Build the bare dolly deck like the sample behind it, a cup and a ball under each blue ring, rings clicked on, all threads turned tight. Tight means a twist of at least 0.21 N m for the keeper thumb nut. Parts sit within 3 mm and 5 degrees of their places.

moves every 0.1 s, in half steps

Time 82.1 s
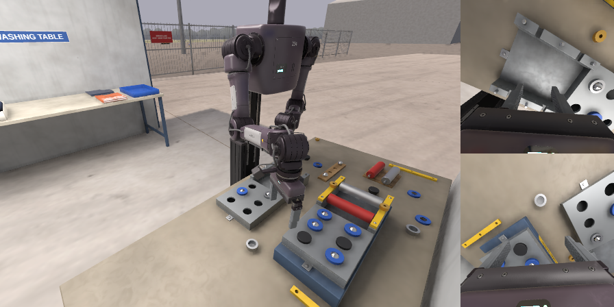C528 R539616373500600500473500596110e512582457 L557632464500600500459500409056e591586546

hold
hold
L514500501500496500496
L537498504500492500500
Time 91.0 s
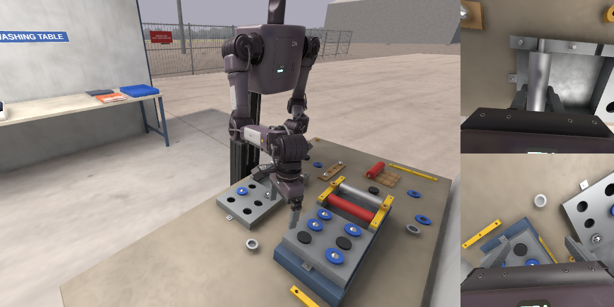C528 R538616372500600500473500596110e512582457 L568642469500600500426500432037e595586553

L500520504
L499512502
L499506502
hold
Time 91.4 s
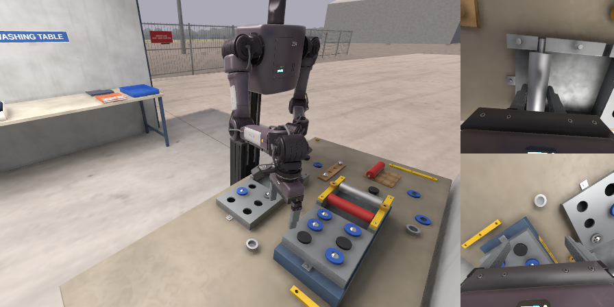C528 R539616372500600500473500596110e512582457 L568645469500600500427500432037e597586553

hold
hold
L499500502498500499511
hold
hold
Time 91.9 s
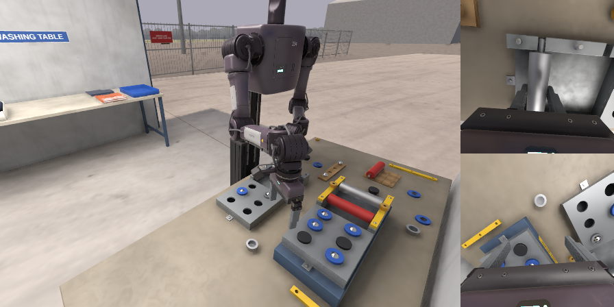C528 R539616372500600500473500596110e512582457 L568646469500600500427500432037e597586553

hold
L501500503
hold
L501492503
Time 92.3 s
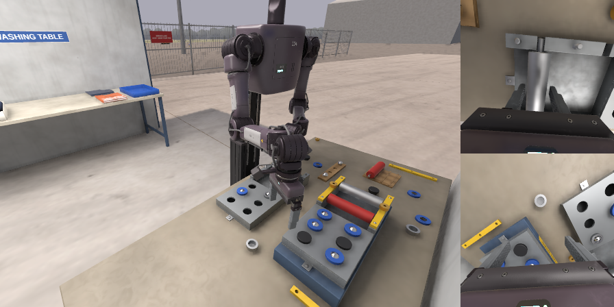C528 R538616372500600500473500596110e512582457 L568646469500600500427500432048e597586553

L501480503
L500464504
L499448504
L499448502
